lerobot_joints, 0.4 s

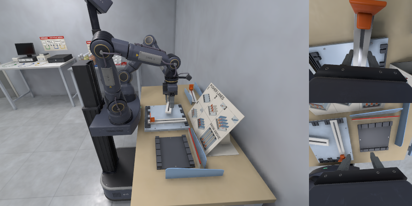R joints -21 4 -18 105 -20 73 9, 380 -260 1092, 0 0 -100, 0 -100 0, 60. L joints -2 41 16 110 -44 45 -51, 422 110 888, 0 0 -100, 98 -21 0, 43. Torso joints 537. Base. Camera 281 -960 1500, 1 86 -50, 100 -3 -4
{"right_j1.pos": -20.9, "right_j2.pos": 4.4, "right_j3.pos": -17.8, "right_j4.pos": 105.1, "right_j5.pos": -19.6, "right_j6.pos": 72.9, "right_j7.pos": 9.2, "right_grip.pos": 55, "left_j1.pos": -2.4, "left_j2.pos": 40.7, "left_j3.pos": 15.6, "left_j4.pos": 110.3, "left_j5.pos": -44.3, "left_j6.pos": 44.7, "left_j7.pos": -51.1, "left_grip.pos": 39, "t1.pos": 537.3, "forward.pos": 0.0, "left.pos": 0.0, "turn_left.pos": 0.0}

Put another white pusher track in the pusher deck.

{"right_j1.pos": -20.9, "right_j2.pos": 4.4, "right_j3.pos": -17.8, "right_j4.pos": 105.1, "right_j5.pos": -19.6, "right_j6.pos": 73.0, "right_j7.pos": 9.2, "right_grip.pos": 55, "left_j1.pos": -15.5, "left_j2.pos": 41.6, "left_j3.pos": 8.1, "left_j4.pos": 111.8, "left_j5.pos": -38.1, "left_j6.pos": 41.3, "left_j7.pos": -13.8, "left_grip.pos": 28, "t1.pos": 537.1, "forward.pos": 0.0, "left.pos": -0.1, "turn_left.pos": 0.0}
